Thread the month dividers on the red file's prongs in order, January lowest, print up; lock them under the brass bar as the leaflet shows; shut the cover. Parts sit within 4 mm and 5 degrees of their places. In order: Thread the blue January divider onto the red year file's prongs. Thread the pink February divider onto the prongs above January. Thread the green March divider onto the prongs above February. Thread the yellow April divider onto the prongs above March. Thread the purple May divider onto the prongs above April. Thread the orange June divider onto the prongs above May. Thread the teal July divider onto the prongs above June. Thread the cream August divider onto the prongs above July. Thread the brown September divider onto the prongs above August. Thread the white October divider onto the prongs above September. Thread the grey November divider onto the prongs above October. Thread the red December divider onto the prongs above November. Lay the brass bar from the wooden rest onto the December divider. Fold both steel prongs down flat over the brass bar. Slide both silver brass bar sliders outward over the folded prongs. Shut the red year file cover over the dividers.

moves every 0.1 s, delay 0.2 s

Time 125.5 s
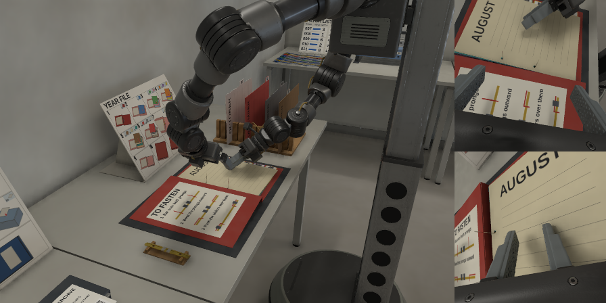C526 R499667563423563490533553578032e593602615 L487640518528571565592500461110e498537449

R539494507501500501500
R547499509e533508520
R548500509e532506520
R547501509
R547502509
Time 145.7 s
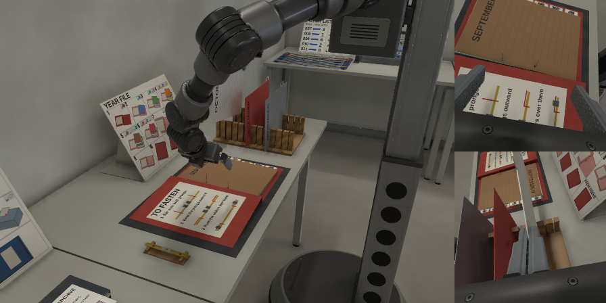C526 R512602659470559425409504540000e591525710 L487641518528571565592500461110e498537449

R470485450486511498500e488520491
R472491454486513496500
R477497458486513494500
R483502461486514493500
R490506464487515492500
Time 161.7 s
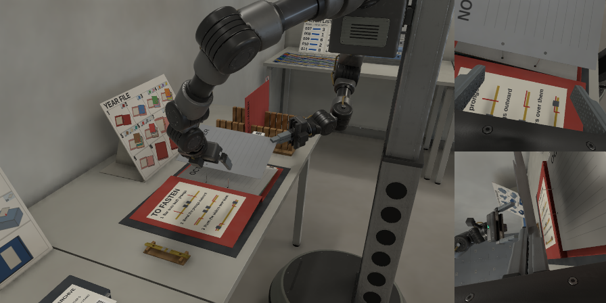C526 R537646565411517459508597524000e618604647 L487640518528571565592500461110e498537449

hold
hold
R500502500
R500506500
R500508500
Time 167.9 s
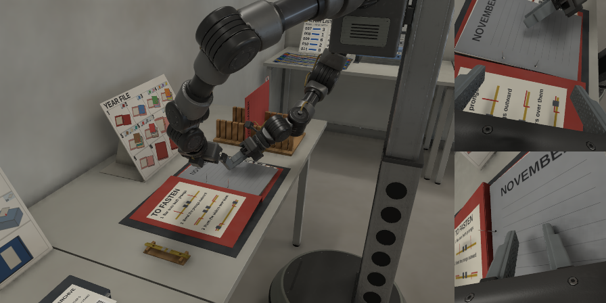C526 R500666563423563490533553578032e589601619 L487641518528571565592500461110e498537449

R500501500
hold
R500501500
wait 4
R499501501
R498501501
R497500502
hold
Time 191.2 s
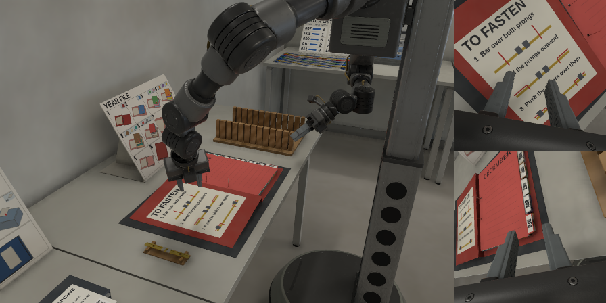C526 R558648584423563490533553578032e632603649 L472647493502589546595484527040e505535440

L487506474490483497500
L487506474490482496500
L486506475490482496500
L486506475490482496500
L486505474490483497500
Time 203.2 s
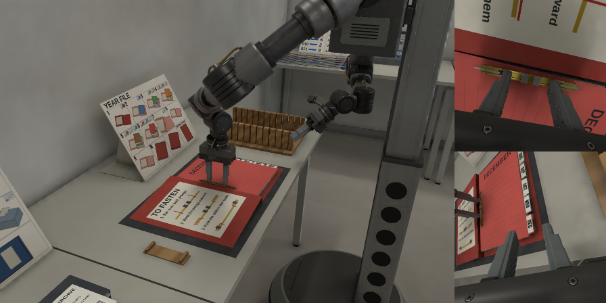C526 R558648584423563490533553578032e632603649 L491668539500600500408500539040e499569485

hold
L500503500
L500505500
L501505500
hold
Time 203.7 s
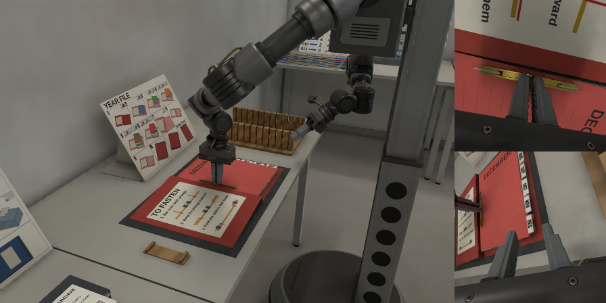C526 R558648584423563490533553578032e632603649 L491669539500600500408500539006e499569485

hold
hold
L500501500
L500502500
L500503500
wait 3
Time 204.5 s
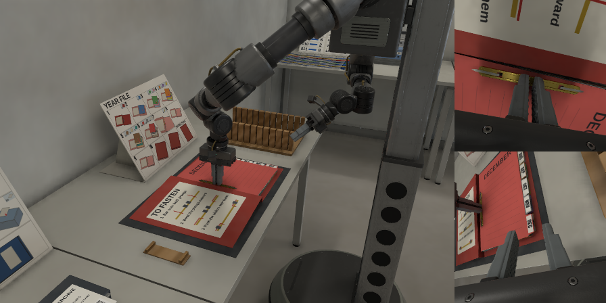C526 R558648584423563490533553578032e632603649 L491670539500600500408500539006e500570486

L500504500500500500540
L500504500500500500540
L500504500500500500540
L501504500500500500540
L501505500500500500540
L501505500500500500540
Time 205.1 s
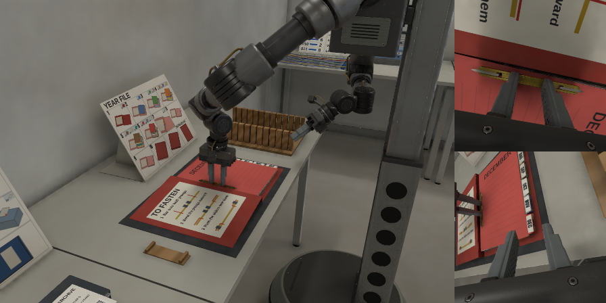C526 R558648584423563490533553578032e632603649 L491670539500600500408500539037e500570486

L500504500500500500538
hold
L500505500
hold
hold
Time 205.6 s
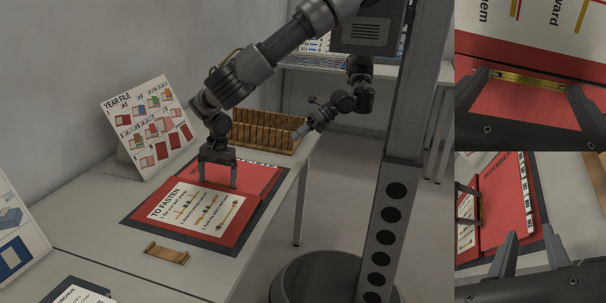C526 R558648584423563490533553578032e632603649 L491670539500600500408500539104e499570486

hold
L500494500500500500472
L501488499501499499500
L503485500504494497500
L507488498508488493500
L508489499510484491500
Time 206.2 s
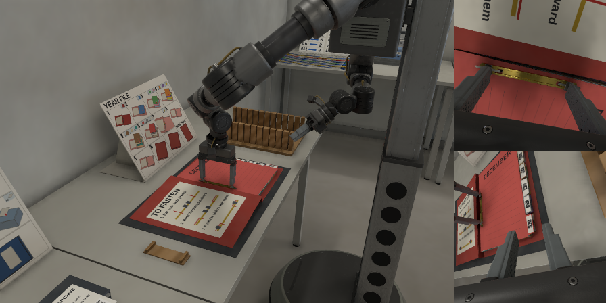C526 R558648584423563490533553578032e632603649 L491667539501600501408500538089e499569485

L508489498511483490500
L507489499510483490500
L508489499510484491500
L507489500511484491500
L509490499511484491500
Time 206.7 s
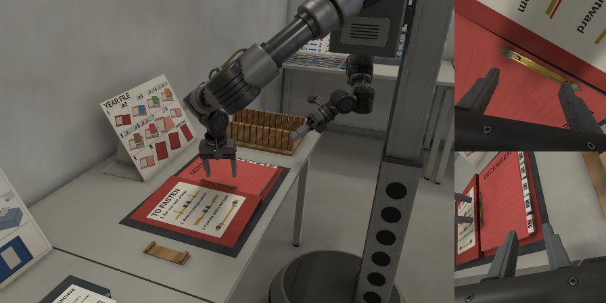C526 R558648584423563490533553578032e632603649 L494662538513597519401510513076e502568473

L508490498511483491500
L509491498511483491500
L509492497511483491500
L510493497511483492500
L510494496511483492500
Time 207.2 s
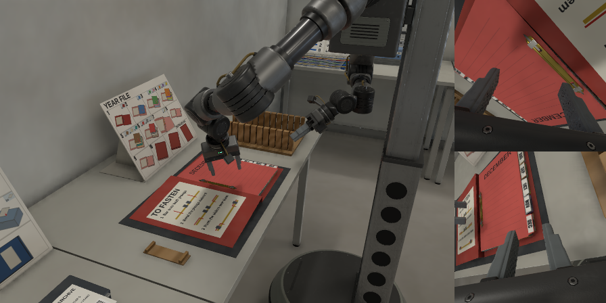C526 R558648584423563490533553578032e632603649 L499657537518590541404525488076e508568460

L510495495511483493500
L511495495511483493500
L511496494510483493500
L512496494510483493500
L512496493510482493500
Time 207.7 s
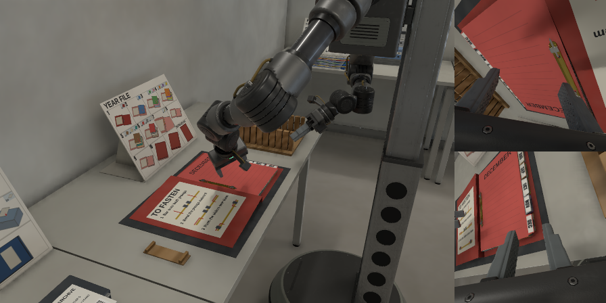C526 R558648584423563490533553578032e632603649 L503654536514580559413539469076e518568447

L513496492511482493500e525497478
L513496491511482494500
L514497490511483494500
L514497491511483494500
L513496490511482494500
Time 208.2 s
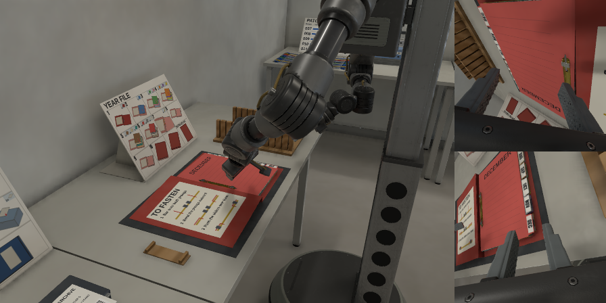C526 R558648584423563490533553578032e632603649 L510652532501565576432556452076e531567436

L514496489511482494500
L514496487511482494500
L514496486511482494500
L514496485511482494500
L513497485511482495500
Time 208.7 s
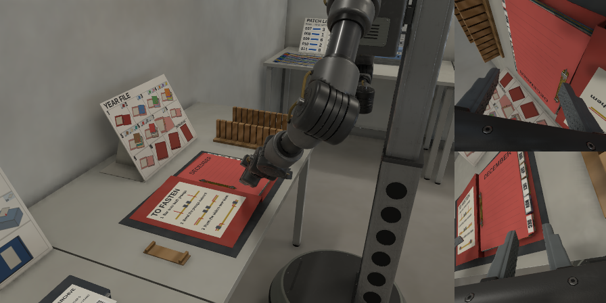C526 R558648584423563490533553578032e632603649 L517650526483551584455572447076e545567429

L513498484511482495500
L511498484511482495500
L510499484511482495500
L510501485510482495500
L508502485510481495500
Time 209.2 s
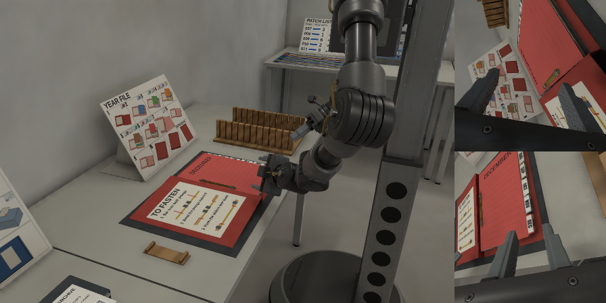C526 R558648584423563490533553578032e632603649 L523648518461538584477585452076e561569426

L507503486511481495500e534512508
L506505486511482495500e534514511
L504507488511482495500e534515514
L502509488511482495500
L501511489511481496500
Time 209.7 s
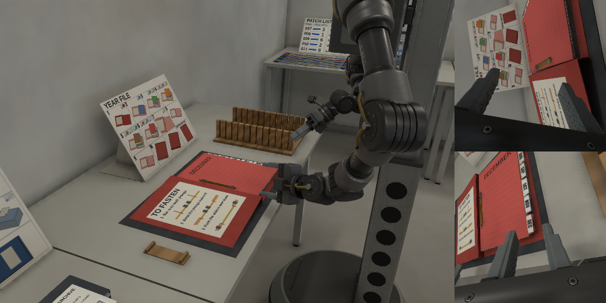C526 R558648584423563490533553578032e632603649 L527650511439528575498593464076e578574429

L498513490510482496500
L497516491510482495500
L494518492511482495500
L494518493510482496500
L495512496507488497500
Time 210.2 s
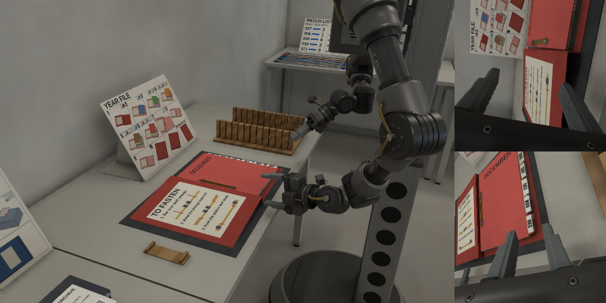C526 R558648584423563490533553578032e632603649 L526656506421521558514598484076e594582440

hold
hold
hold
L492504503
L485506507499500501500
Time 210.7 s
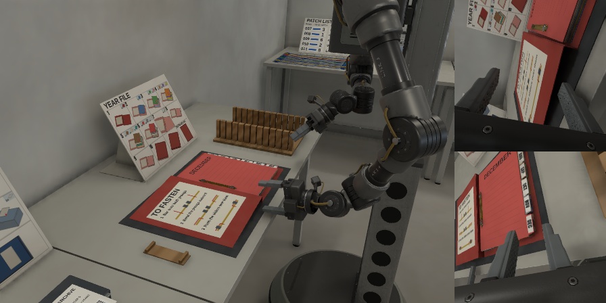C526 R558648584423563490533553578032e632603649 L525660504414519548519598495076e600587449

L480505509
L482503508
L487501505
L493499503
L499494502497501504500
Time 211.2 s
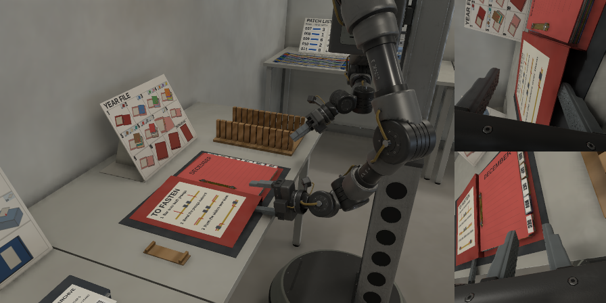C526 R558648584423563490533553578032e632603649 L517662507414519548518598494076e596590452

L502489503493502509500
L505485505490502513500
L506483507490502514500
L506483508493502511500
L506483508496501508500
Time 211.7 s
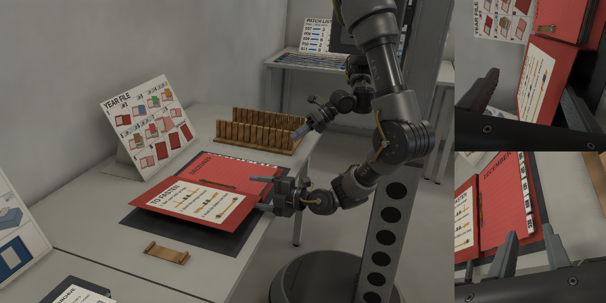C526 R558648584423563490533553578032e632603649 L518658509413513548506598483077e596591452

L506485510498501506500e500499499
L506488511499500504500
L506490512499500503500
L506492513499500502500
L506494513498501502500
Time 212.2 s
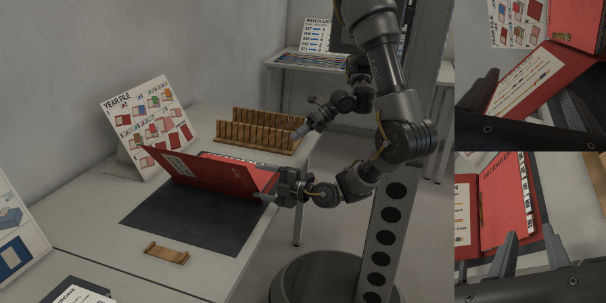C526 R558648584423563490533553578032e632603649 L520651513413506548494597477076e597590452

L506496513496501503500
L506498512491501505500
L506499512487501507500
L505500509483501508500
L504501507481502507500
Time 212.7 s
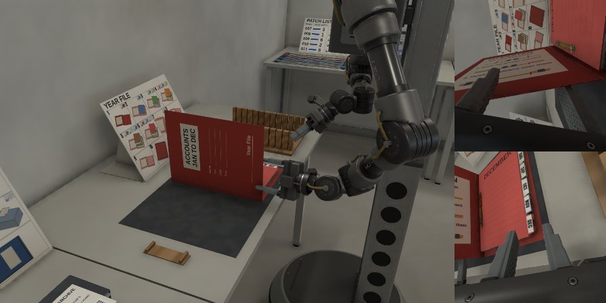C526 R558648584423563490533553578032e632603649 L523649519413506548488594468076e599591453

L504501505480502506500
L504502506479502505500
L505502507479503504500
L505502508479503504500
L506503508480504503500e492499495
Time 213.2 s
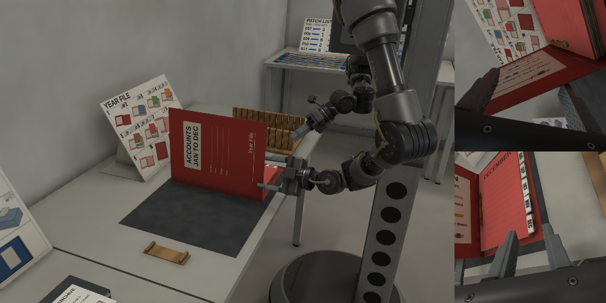C526 R558648584423563490533553578032e632603649 L525649523413513548478576439076e597590452

L506504508480504503500
L505503508480505504500
L504503507480505505500
L503503507481505506500
L503504507481505506500
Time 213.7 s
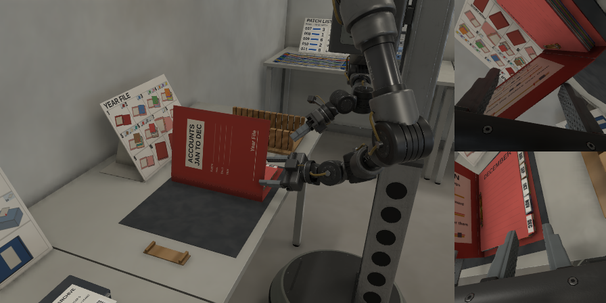C526 R558648584423563490533553578032e632603649 L528651527415524547469549419076e594590450

L503504508481506507500
L502504508482506508500
L502504508482507509500
L501504507482507509500
L501503507482506509500
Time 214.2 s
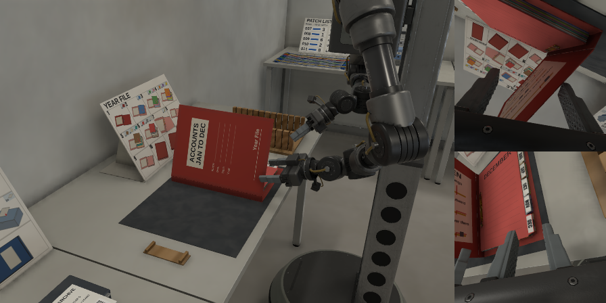C526 R558648584423563490533553578032e632603649 L529653530417530546457517411076e593591452

L501503507482506509500
L502504508482507509500e493505506
L502504507482507509500
L501504506483506509500
L501504507483506510500
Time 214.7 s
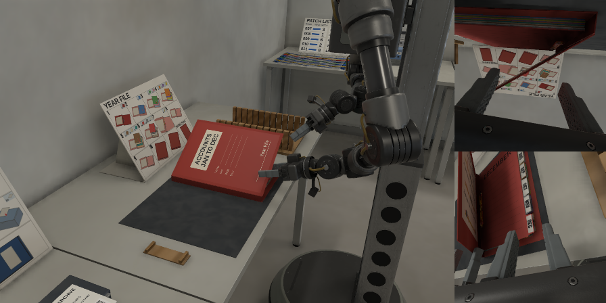C526 R558648584423563490533553578032e632603649 L530655534417532546447482417076e591593454

L501504507483507510500
L501504507483507510500
L501504507483507510500
L501504507484507511500
L502504507484507511500
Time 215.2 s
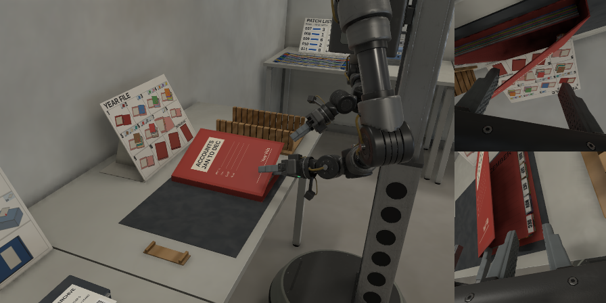C526 R558648584423563490533553578032e632603649 L530657537417532546444450434076e589595457

L502504506484506512500
L502504506484506512500
L502505506484506513500
L502504506485506513500
L502504506485505513500
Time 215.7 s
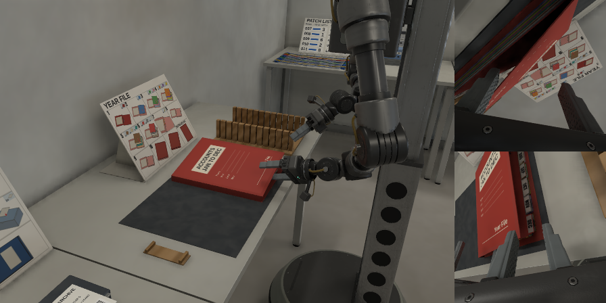C526 R558648584423563490533553578032e632603649 L531659541416529547450424458076e588598462

L502504505487504511500
L502504504489503509500
L502503503492503507500e497503508
L502502503493503507500
L501501503493503507500
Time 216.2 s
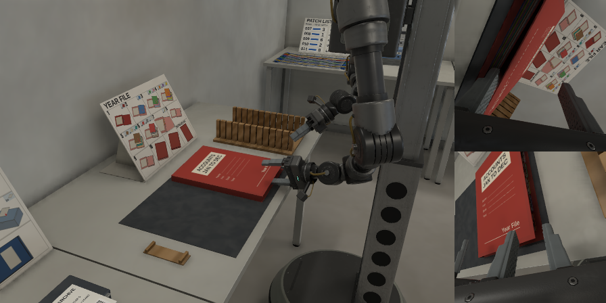C526 R558648584423563490533553578032e632603649 L532661543415524547464409481076e588600467

L501500502493502506500
hold
L501500501498500501500
hold
hold
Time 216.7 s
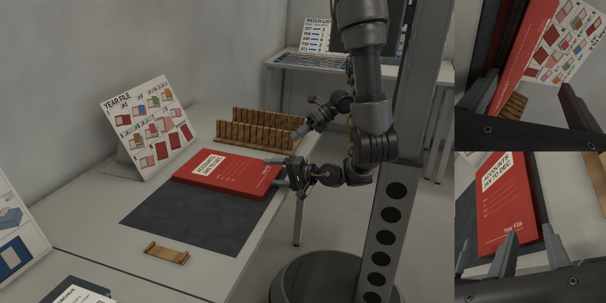C526 R558648584423563490533553578032e632603649 L532661544415521548471405492076e587601470

hold
L503500499
L507500497
L512500495
L516499493
L525497489
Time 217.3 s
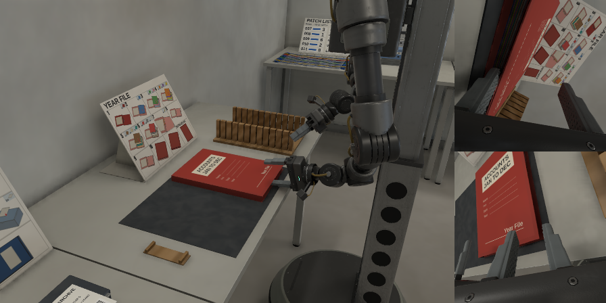C526 R558648584423563490533553578032e632603649 L533662544415521547471404492076e588601470

L534493485
L538484483e528486482
L534477485
L522481490
hold
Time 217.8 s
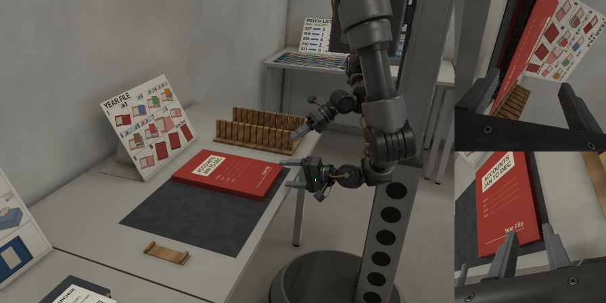C526 R558648584423563490533553578032e632603649 L547659538415522547471405492076e597597466

L499499500501500501500
hold
L500500500
hold
hold
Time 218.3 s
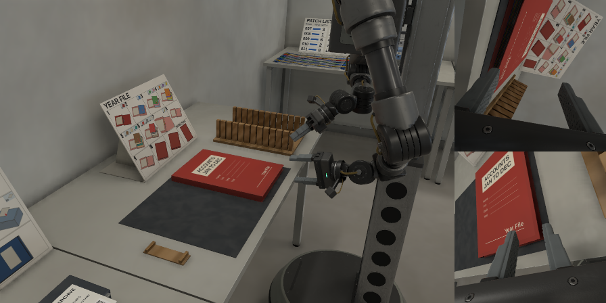C526 R558648584423563490533553578032e632603649 L552654536415521547472404491076e601594462

hold
hold
hold
hold
hold
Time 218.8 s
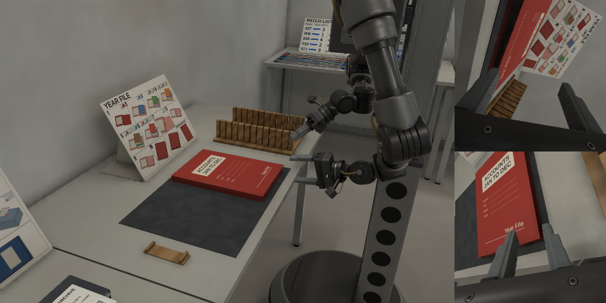C526 R558648584423563490533553578032e632603649 L552654536414521547472404491076e601594462

hold
hold
hold
hold
hold
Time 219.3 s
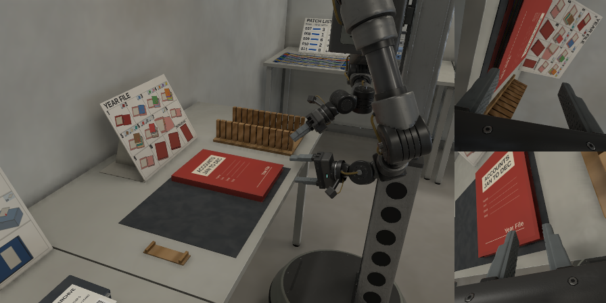C526 R558648584423563490533553578032e632603649 L552654536414521547472404491076e601594462

hold
hold
hold
hold
hold
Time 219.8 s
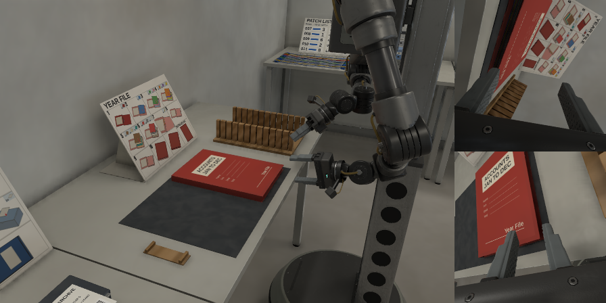C526 R558648584423563490533553578032e632603649 L552654536414521547472404491076e601594462

done
